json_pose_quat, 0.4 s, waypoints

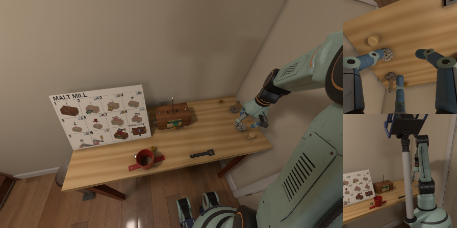R 350 -235 943, 7 0 -100, 73 69 5, 70, tips 0 -43 147, 37 21 147, -37 22 147. Base. Camera 51 195 1458, 62 -12 -77, -19 -98 0
{"arm": {"position": [0.350, -0.235, 0.943], "rotation": [0.034, 0.396, 0.917, 0.015], "gripper": 0.070, "thumb": [0.000, -0.043, 0.147], "index": [0.037, 0.021, 0.147], "middle": [-0.037, 0.022, 0.147]}, "base": [0.000, 0.000, 0.000]}

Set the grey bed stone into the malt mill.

{"arm": {"position": [0.386, -0.300, 0.882], "rotation": [0.002, 0.331, 0.944, -0.001], "thumb": [0.000, -0.044, 0.146], "index": [0.037, 0.022, 0.147], "middle": [-0.038, 0.022, 0.147]}}
